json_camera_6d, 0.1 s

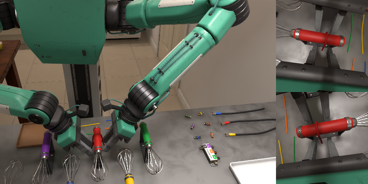R -154 177 798, 51 65 57, 17 57 -80, 29. L -101 165 799, -57 73 39, -17 -57 81, 28. Camera 643, 3 -82 -57
{"right": {"position": [-0.154, 0.177, 0.798], "rotation": [0.844, -0.505, -0.183, 0.167, 0.571, -0.804], "gripper": 0.029}, "left": {"position": [-0.101, 0.165, 0.799], "rotation": [-0.805, -0.392, -0.445, -0.170, -0.566, 0.807], "gripper": 0.028}}

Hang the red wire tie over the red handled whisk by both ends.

{"right": {"position": [-0.158, 0.173, 0.794], "rotation": [0.845, -0.504, -0.182, 0.166, 0.570, -0.805], "gripper": 0.030}, "left": {"position": [-0.097, 0.160, 0.798], "rotation": [-0.807, -0.390, -0.444, -0.170, -0.566, 0.807], "gripper": 0.028}}
